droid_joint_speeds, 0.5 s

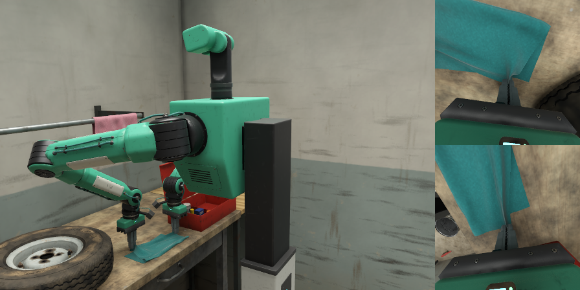R joints 75 32 -121 117 -123 63 14, 385 -124 21, 0 0 -100, 99 -12 0, 2. L joints 81 23 -125 109 -115 58 -82, 440 82 26, 3 0 -100, -3 100 0, 2. Torso joints 829. Base. Camera -547 971 656, 53 -83 -17, -84 -54 -2

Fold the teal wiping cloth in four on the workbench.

[0.10, -0.03, 0.00, 0.10, 0.07, 0.03, -0.05, 0.98, 0.06, 0.09, 0.01, 0.28, -0.22, 0.15, 0.39, 0.98, 0.001, 0.000, 0.000, 0.000]
